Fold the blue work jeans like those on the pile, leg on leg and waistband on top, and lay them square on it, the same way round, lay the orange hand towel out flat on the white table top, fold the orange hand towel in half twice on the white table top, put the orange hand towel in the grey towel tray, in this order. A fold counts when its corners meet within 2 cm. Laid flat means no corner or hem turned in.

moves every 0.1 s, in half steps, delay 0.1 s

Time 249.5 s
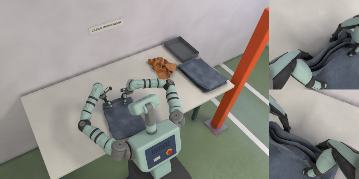C548 R483877548485582444468550581055t513508605i518586605m504567606e571839563 L458872535556567451526430434062t513498604i518424606m503423605e421849472

Rt500504500m500494500
Rt500504500m500494500 Lm500500501
Rm500494500
Rt500503500m500494500 Li500500501
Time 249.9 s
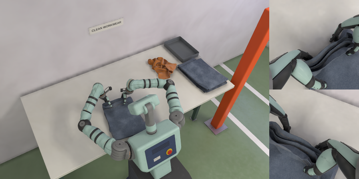C548 R483877548485582444468550581048t513513605i518586605m504561606e571839563 L458872535556567451526430434062t513498604i517424605m503423605e421849472

Rt500503500m500493499 Li501500501
Rt500503500m500493499 Lm500501500
Rt499503500m500493499
Rt499503500m500494500
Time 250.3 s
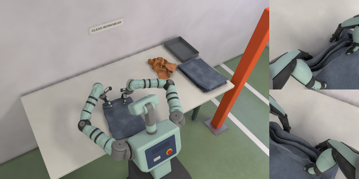C548 R483877548485582444468550581042t513516605i518586605m504555606e571839563 L458872535556567451526430434062t513498604i518424605m503423605e421849472

Rt500503500m500494500
Rt500504500m500493499
Rt500504500m500492499
Rt500504500m500492499
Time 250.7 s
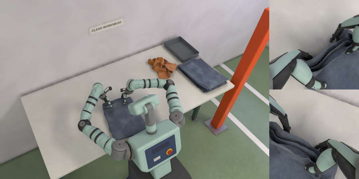C548 R483877548485582444468550581038t513518605i518586605m504551607e571839563 L458872535556567451526430434062t513498604i518424606m503423605e421849472

Rt500505500m500492499
Rm500497498
Rt500506500
Rt500506499
Rt500506499
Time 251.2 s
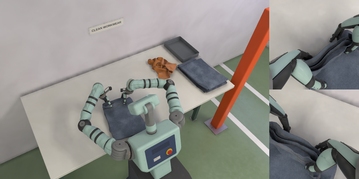C548 R483877548485582444468550581035t513520605i518586605m504550607e571839563 L458872535556567451526430434062t513498604i518424606m503423605e421849472

Rt500506499 Lm500501499
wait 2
Rt500505498i500498500m500493497
Rt500511496i500493501m500491496
Rt501517494i500490502m500489495
Ri500493501 Li499500499m500500501
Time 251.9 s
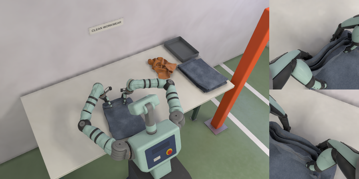C548 R483877548485582444468550581029t513525604i518581607m504551607e571839563 L458872535556567451526430434061t513498604i518424606m503424604e421849472

Ri500497500
hold
hold
hold
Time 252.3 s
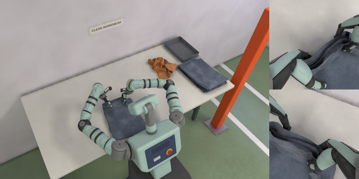C548 R483877548485582444468550581019t514529603i517570608m503552607e571839563 L458872535556567451526430434062t513498604i517423605m503423605e421849472

Li500501501
hold
hold
Li501502500
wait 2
R501494499
R501492499497500500500 Li500501501
R500490500496500498500
R500486503494500497500
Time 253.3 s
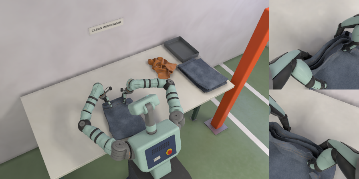C548 R483876549485581443468550580019t514529603i517570608m503552607e571839563 L458872535556567451526430434062t513498604i518424605m503424605e421849472

R500484503492500497500
R500482503492500497500
R500480506492502497500
R500480506493502498500 Li499500499
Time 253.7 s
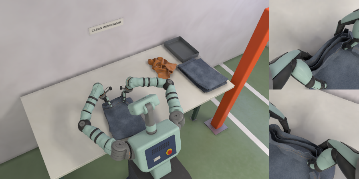C548 R482874549487578439470556577019t514530603i517570608m503552607e570838563 L458872535556567451526430434061t513498604i518424606m503424605e421849472

R501482504493500498500
R501482504492500497500
R498482504492500497500
R500484503494500497500
